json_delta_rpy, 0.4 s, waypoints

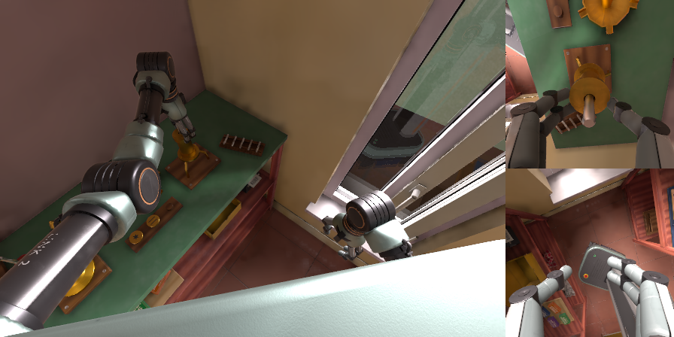R 262 -288 84, 0 -1 -100, -91 -41 0, 51, tips 0 -35 146, 12 33 146, -12 34 147. L 663 125 196, 1 -1 -100, 84 55 0, 47, tips 0 33 145, 12 -35 147, -12 -27 146. Base. Camera 125 -17 770, 53 -9 -85, -17 -99 0

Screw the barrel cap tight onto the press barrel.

{"right": {"position": {"x": -1.4, "y": 1.6, "z": 0.9}, "rotation": {"roll": -0.1, "pitch": -0.1, "yaw": 0.0}, "thumb": {"thumb_x": 0.0, "thumb_y": 0.2, "thumb_z": 0.0}, "index": {"index_x": 0.0, "index_y": -0.2, "index_z": -0.1}, "middle": {"middle_x": 0.0, "middle_y": 0.2, "middle_z": 0.0}}, "left": {"position": {"x": -4.7, "y": 7.4, "z": 30.2}, "rotation": {"roll": 0.4, "pitch": 0.5, "yaw": -1.0}, "grip": 0.40, "thumb": {"thumb_x": 0.0, "thumb_y": 2.1, "thumb_z": 0.0}, "index": {"index_x": 0.0, "index_y": -2.5, "index_z": 0.0}, "middle": {"middle_x": 0.0, "middle_y": -2.2, "middle_z": 0.0}}, "base": {"forward": -0.3, "left": 0.4, "turn_left": 0.1}}
